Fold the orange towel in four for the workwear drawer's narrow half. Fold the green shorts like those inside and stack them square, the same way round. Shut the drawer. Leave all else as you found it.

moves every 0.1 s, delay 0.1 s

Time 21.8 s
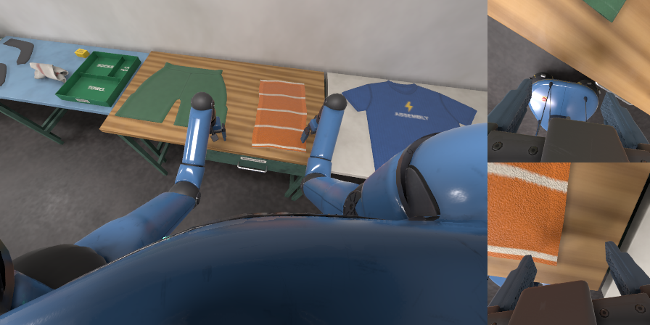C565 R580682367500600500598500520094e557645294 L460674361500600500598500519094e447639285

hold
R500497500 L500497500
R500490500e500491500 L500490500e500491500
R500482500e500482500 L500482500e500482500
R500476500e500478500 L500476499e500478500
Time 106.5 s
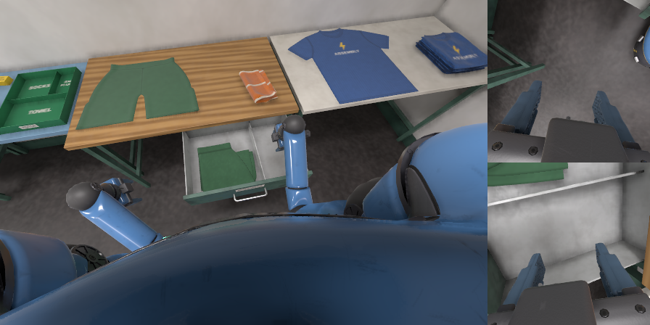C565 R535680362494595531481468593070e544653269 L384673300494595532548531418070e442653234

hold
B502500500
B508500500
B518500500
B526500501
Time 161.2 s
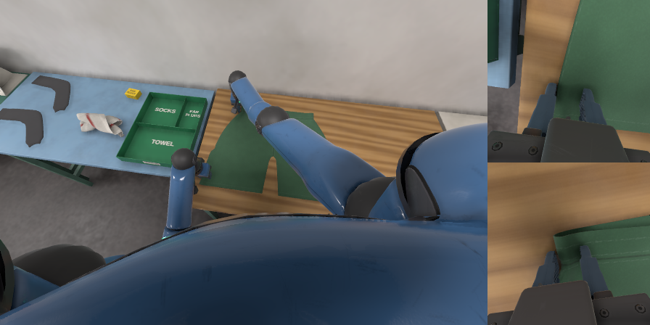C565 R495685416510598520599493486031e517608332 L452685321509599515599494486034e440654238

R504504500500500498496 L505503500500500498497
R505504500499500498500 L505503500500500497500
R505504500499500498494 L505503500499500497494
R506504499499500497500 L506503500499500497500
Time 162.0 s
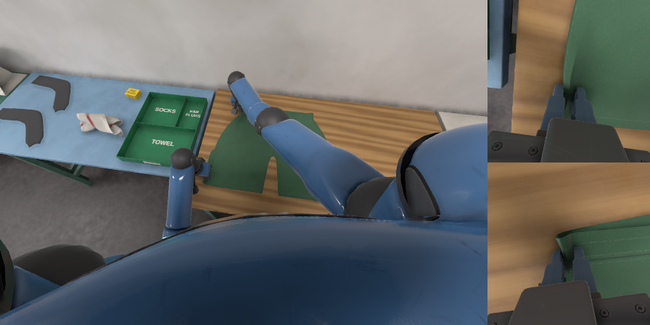C565 R497685415515597520598488486016e516606332 L454685321514598514598488486015e440654238

R506504499500500499497 L506503500499500498496
R506504500
R505503500499500500497 L504502500500500499497
R505503500 L504502500
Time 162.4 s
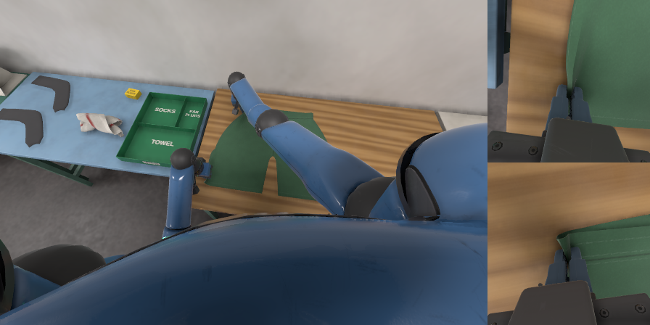C565 R498685415516597520598487486009e517608332 L455685321515598513598487486008e439654238

R504503500 L503502500
R503503499
hold
L501502500500500500506
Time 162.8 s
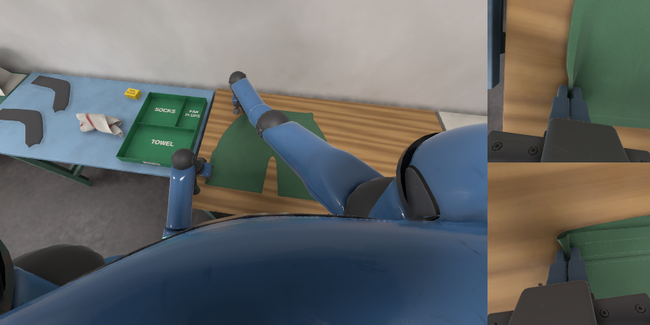C565 R499685415516597519598487486007e517609331 L456685321516598514598486486005e439654238

L501502500500500500490
hold
hold
hold
hold
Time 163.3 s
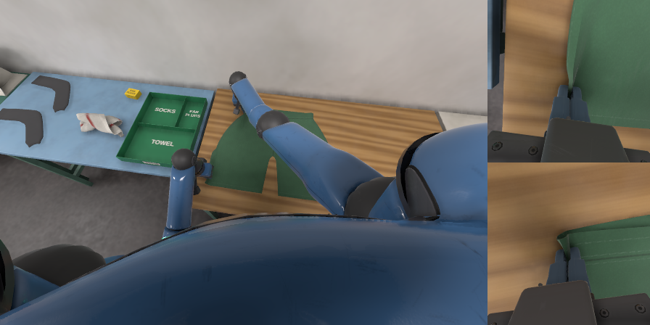C565 R499685415516597519598487486007e517609331 L456685321516598514598486486005e439654238

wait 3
R502500499 L501498499500500499500
R504496499 L503494499501500498500
R506491499500501501500 L506488499503499497500
R507486499500501502500 L509482498505499496500
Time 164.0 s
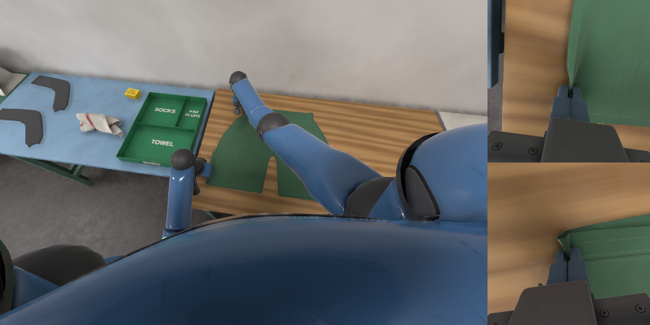C565 R500684414516597519598487486006e518611330 L457684320517597515598485486005e439654237

R509482498500500502500 L511478498506499495500
R511481498500500502500 L513477498506498494500
R512482499499500502500 L515479498506498493500
R512484499499501502500 L516481499506499493500
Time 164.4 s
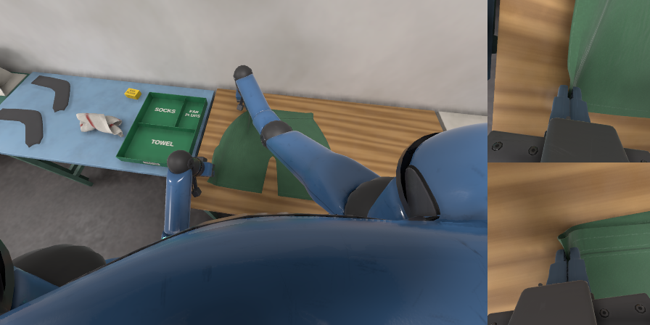C565 R504677414513597519598490486006e522617327 L461675320524594523597479486005e439654234

R513486498499501502500 L516482499504499493500
R515488497499500502500 L517484498502499493500
R516488498499500502500 L519486498500500493500
R517488498499500502500 L521486498498501493500
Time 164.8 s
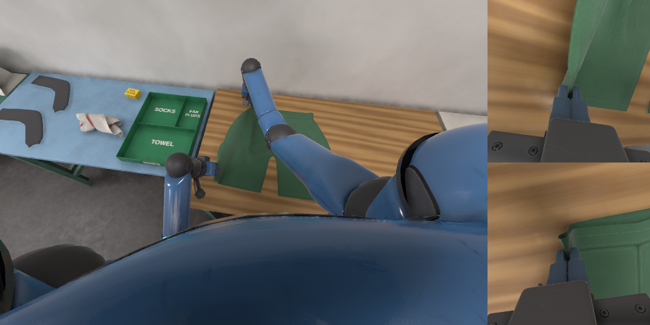C565 R509670413510598518599493485006e526619326 L469667319533590529594470486005e439654233

R518489497498500502500 L523487497497501494500
R519490497498500502500 L524488496496501494500
R520490498498500502500 L525488497497501493500
R520491497 L525489497497502493500
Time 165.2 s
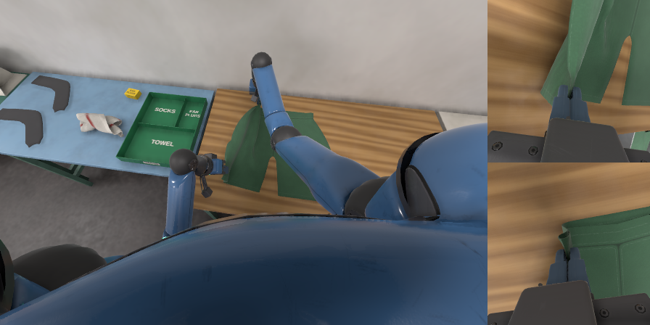C565 R517665412507599515599496485006e530621326 L479661318542587525591460487004e439654237

R521492497499500502500 L526490497497502493500
R522494497498500502500 L526492497496501493500
R522496497498500502500 L526495497496501493500
R521498497 L526497498496502494500
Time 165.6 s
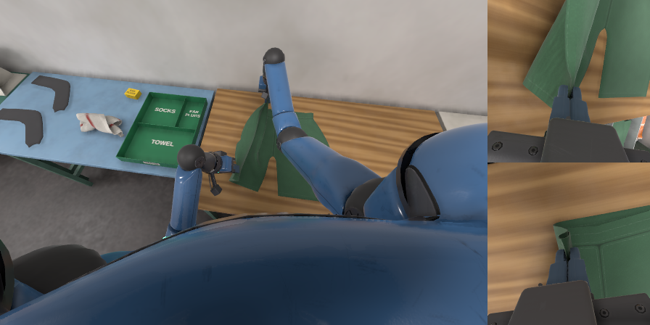C565 R526662410503599513599498485006e535622326 L490657316551584520586451487004e441653242

R521499497499500501500 L525498497495503495500
R522500497499500502500 L525499497493505496500
R523501497 L525500497492505496500
R524503497500500501500 L526500497493505496500
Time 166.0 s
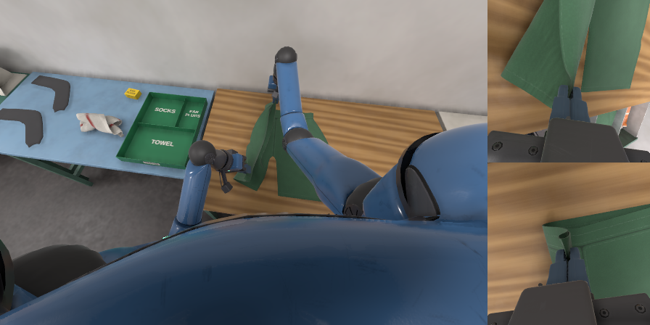C565 R536662409501599511599501485006e541623325 L501656315558581511582444488004e443653247

R524503496500500501500 L526500497493506497500
R524503496500500501500 L525500497493506497500
R524504497500500501500 L525500498492505496500
R524504497500500502500 L525500498492505496500
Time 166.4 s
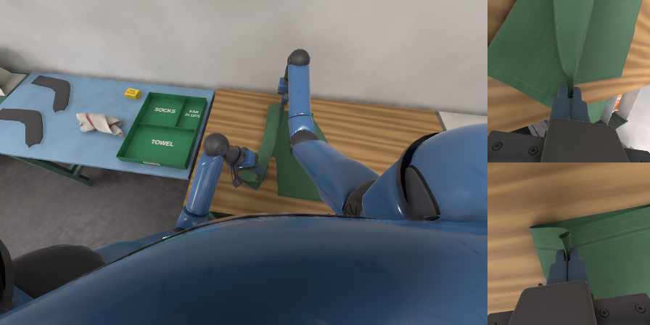C565 R546663407499599511599503485006e546625323 L513657314562579497578439487004e447652254

R523504497 L524500497493505497500
R522504497500500501500 L523500497494505497500
R521506496500501502500 L522501498495504498500
R521508496500500503500 L521502498496503499500
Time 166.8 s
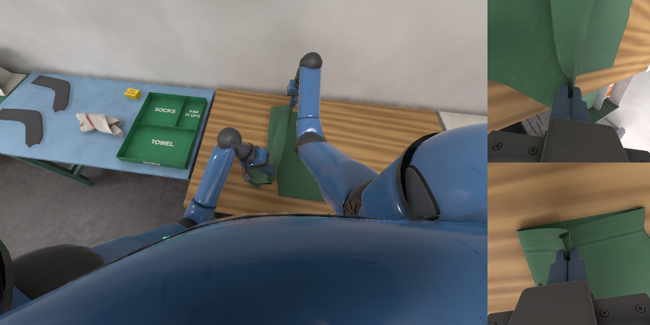C565 R556665406497599511599505485006e551626322 L523657313564575483574434489004e452650260

R521509497499500503500 L521503498497503499500
R521510497499500502500 L521505498497503499500
R521512497500500502500 L520505498497502499500
R520514497500500503500 L519506498497502499500
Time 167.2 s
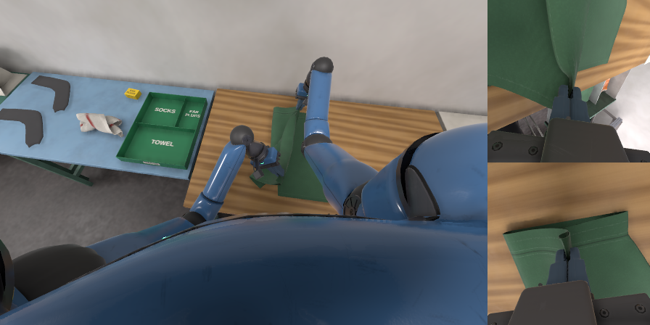C565 R566669405493599510598509485006e556626321 L533659312564573476573432489004e456648264

R518513497 L517505498497503499500
R515511498500500502500 L515505498
R511508498 L510504499498501500500
R507505499 L506502499498501500500
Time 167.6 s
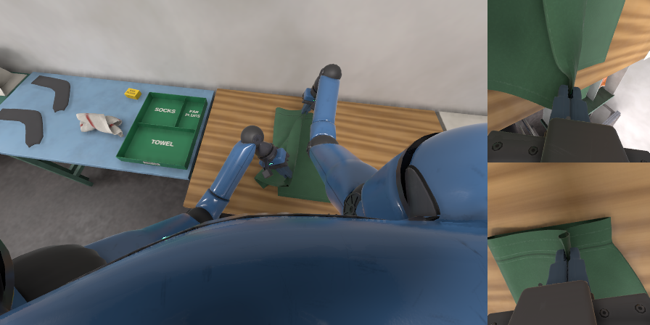C565 R574675403489599510598513485006e561626320 L540661311564571471572431489004e460646266

R503502500501500500500 L503500499
R501500500
R501500499500500500500 L500500500
hold
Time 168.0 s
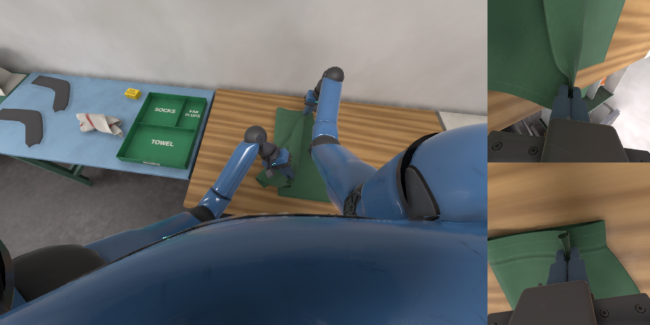C565 R576677403488599511598513485006e562626320 L542662311564571469572431490004e461645267

R500499500
hold
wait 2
R500501500
R501502500500500501500
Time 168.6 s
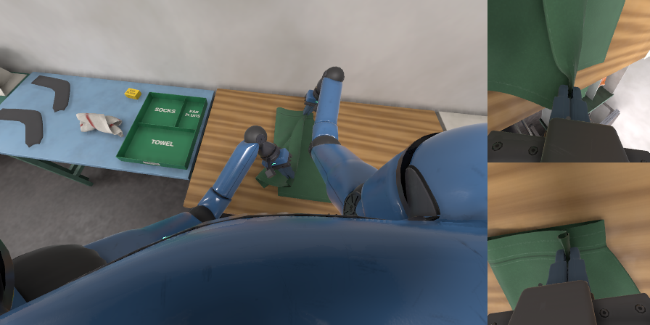C565 R576677403488599511598513485006e562626320 L542662311564571469572431490004e461645267

R502502500500500502500
R503503499501500503500
R504504499501500503500
R504505499500500503500
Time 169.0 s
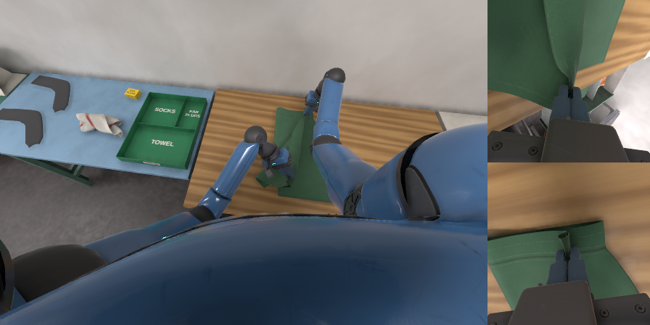C565 R576678403485598511598516485006e563626320 L542662311564571469572431490004e461645267

R504505500500500503500
R504505500501500503500
R504504500501500503500
R503504499500500503500
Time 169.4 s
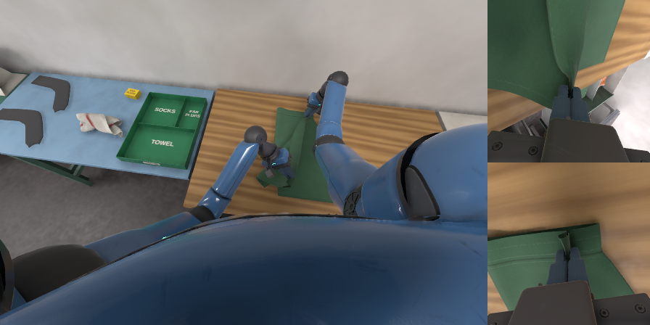C565 R578680403481597511597521485006e565626320 L542662311564571469572431490004e461645267

R502503499500500502500
R501502500
hold
hold
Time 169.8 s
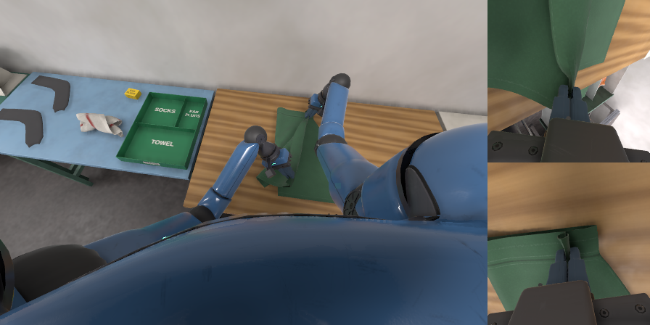C565 R579682403478597512596524485006e566625320 L542662311564571469572431490004e461645267

hold
hold
R501500499500500501503
R503500499501499501523
R504499500
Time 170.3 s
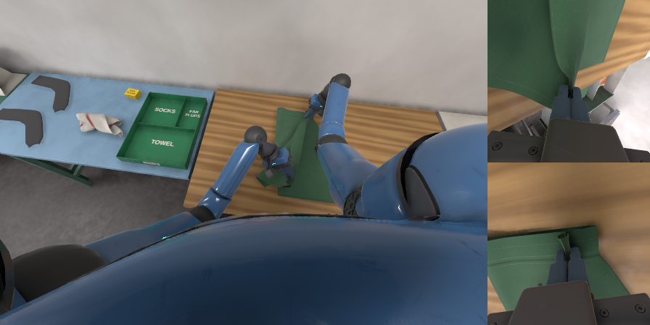C565 R579682403477597512596525486007e567625320 L542662311564571469572431490004e461645267

R504498499501500500523
R504497499
R504497499500500499506
R505495499500500498500
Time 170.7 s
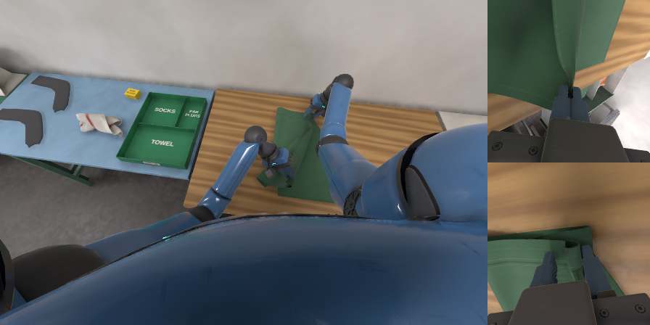C565 R581681402477596513596525486042e567625320 L542662311564571469572431490004e461645267

R504495499500500498505
R504495499
R503493499501500499505
R503493499
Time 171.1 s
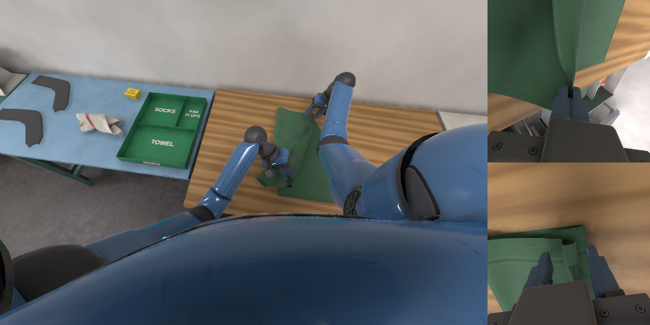C565 R583679402479597513596523486052e568625319 L542662311564571469572431490004e461645267

R502494499500500499500
R501495500
R500497500
R500498499
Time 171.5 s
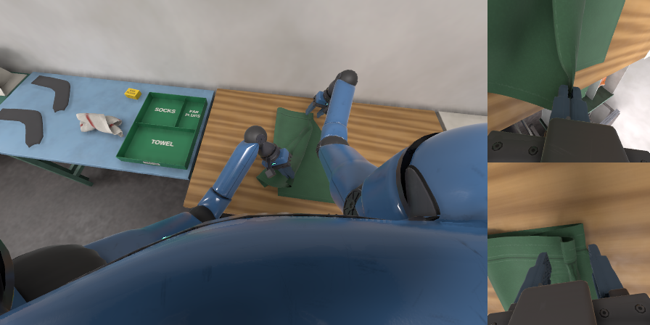C565 R584677402480597513597522487052e568625319 L542662311564571469572431490004e461645267

R500499500500500500503
R500500500
hold
hold
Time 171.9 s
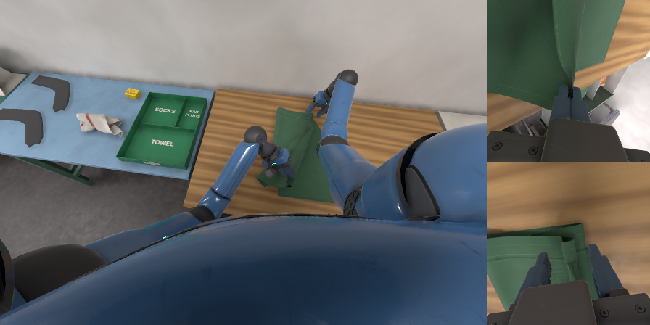C565 R584676402480597513597522487055e568625319 L542662311564571469572431490004e461645267

hold
hold
R502498498501500499500
R503495497501501498500
R505492495502501497500
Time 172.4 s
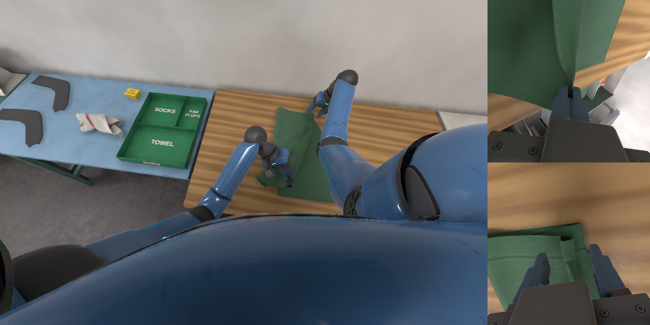C565 R584676401481597514597521487055e568626319 L542662311564571469572431490004e461645267

R506490493503501497500
R508489491503501496500
R510487491503501495500
R509488492503500495500
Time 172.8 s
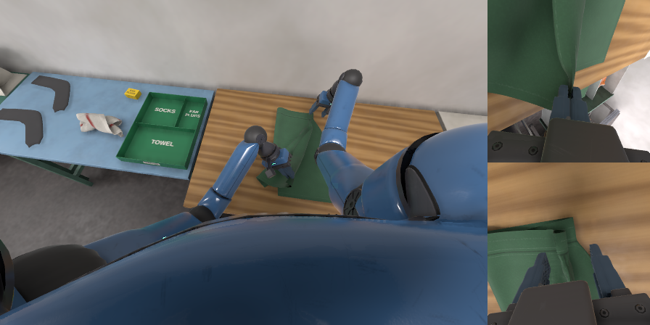C565 R588671398487597519598516486055e567630315 L542662311564571469572431490004e461645267

R507490493502500496500
R505492495502501497500
R503495497
R502498498500500499500
